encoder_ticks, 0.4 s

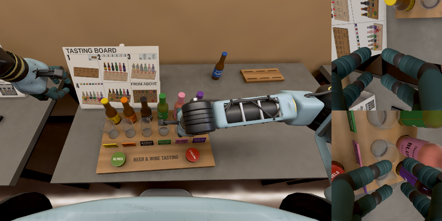R joints 72 36 -93 134 47 -93 96, 368 -66 988, 39 2 -92, 92 3 40, 12, tips 18 -1 127, 19 27 131, -19 27 131, -19 0 125. L joints 54 92 -43 133 84 -81 42, 421 330 1124, 39 -1 -92, -92 0 -39, 12, tips 19 1 128, 19 -27 131, -19 -27 131, -19 0 125. Torso joints 782. Base. Head 0 57. Camera 123 1 1469, 54 0 -84, 0 -100 0
2872,2461,993,3576,2587,993,3138,12,18,-1,127,19,27,131,-19,27,131,-19,0,125,2668,3094,1564,3559,3003,1130,2526,12,19,1,128,19,-27,131,-19,-27,131,-19,0,125,782,0,0,2048,2049,2699

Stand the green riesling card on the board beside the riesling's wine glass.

2936,2701,1084,3604,2722,1063,2939,12,17,-1,127,19,27,131,-19,27,131,-19,0,125,2667,3094,1564,3559,3002,1130,2527,13,18,2,128,19,-27,131,-19,-27,131,-19,0,125,783,0,0,2048,2050,2699
